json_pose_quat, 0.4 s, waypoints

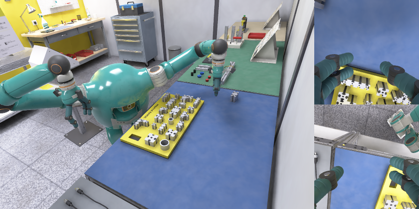R 357 -218 211, 0 1 -100, -79 62 1, 67, tips 0 -43 146, 12 41 147, -12 41 147. L 373 460 135, 1 0 -100, 77 -63 1, 38, tips 0 28 145, 12 -27 147, -12 -27 146. Base. Camera 1081 -128 655, -79 27 -55, 39 91 -11
{"right": {"position": [0.357, -0.218, 0.211], "rotation": [0.003, -0.437, 0.899, 0.004], "gripper": 0.067, "thumb": [0.000, -0.043, 0.146], "index": [0.012, 0.041, 0.147], "middle": [-0.012, 0.041, 0.147]}, "left": {"position": [0.373, 0.460, 0.135], "rotation": [0.002, 0.903, 0.429, 0.004], "gripper": 0.038, "thumb": [0.000, 0.028, 0.145], "index": [0.012, -0.027, 0.147], "middle": [-0.012, -0.027, 0.146]}, "base": [0.000, 0.000, 0.000]}

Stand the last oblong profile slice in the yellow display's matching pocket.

{"right": {"gripper": 0.068, "index": [0.012, 0.042, 0.147]}, "left": {"position": [0.354, 0.552, 0.127], "rotation": [0.000, 0.718, 0.696, -0.001], "middle": [-0.012, -0.026, 0.146]}}
